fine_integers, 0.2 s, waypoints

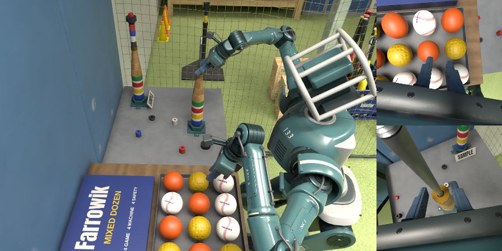R 485 -275 335, 70 2 -71, 3 -100 0, 43. L 345 249 294, 42 -6 -91, -13 -99 0, 24. Base. Camera 305 870 1030, 14 -74 -66, -98 -21 2
48541,-27506,33532,-28952,-385,-11830,4288,34458,24877,29431,30336,-2015,6666,2448,0,0,0

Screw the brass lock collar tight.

48596,-27427,33533,-26970,-5985,-11009,4288,34477,24896,29440,30344,-2008,6669,2448,-21,-7,-1
